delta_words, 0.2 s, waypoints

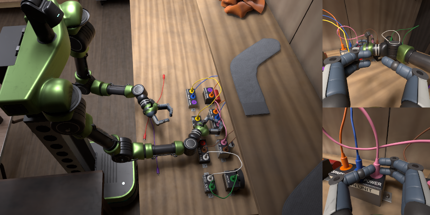R 321 1203 733, 92 0 39, 39 -10 -91, 6, tips 0 -10 125, 12 13 132, -12 13 132. L 48 1147 725, 90 2 -44, -44 6 -90, 21, tips 0 19 129, 12 -18 131, -12 -19 131. Base. Camera 1284, 0 82 57, 100 0 0

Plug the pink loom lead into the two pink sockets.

R down 2 tipaway 0 open 5t500497500i500503499m500503500 L right 0 close 1t500500500i500500500m500500500
